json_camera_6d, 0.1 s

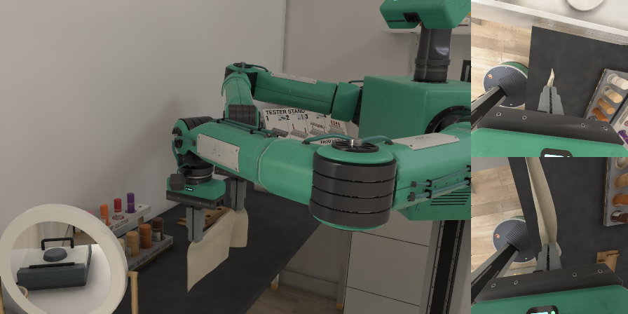R 5 115 1080, -4 97 26, -89 -15 43, 3. L -82 159 907, -3 96 27, -89 -15 43, 2. Base. Camera 567, 3 -97 -26
{"right": {"position": [0.005, 0.115, 1.080], "rotation": [-0.449, 0.212, -0.868, -0.893, -0.148, 0.426], "gripper": 0.003}, "left": {"position": [-0.082, 0.159, 0.907], "rotation": [-0.454, 0.226, -0.862, -0.890, -0.148, 0.430], "gripper": 0.002}, "base": [0.000, 0.000, 0.000]}

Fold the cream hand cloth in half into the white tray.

{"right": {"position": [0.006, 0.115, 1.081], "rotation": [-0.449, 0.216, -0.867, -0.893, -0.148, 0.426], "gripper": 0.005}, "left": {"position": [-0.082, 0.160, 0.907], "rotation": [-0.454, 0.224, -0.862, -0.891, -0.146, 0.431], "gripper": 0.004}, "base": [0.000, 0.000, -0.005]}
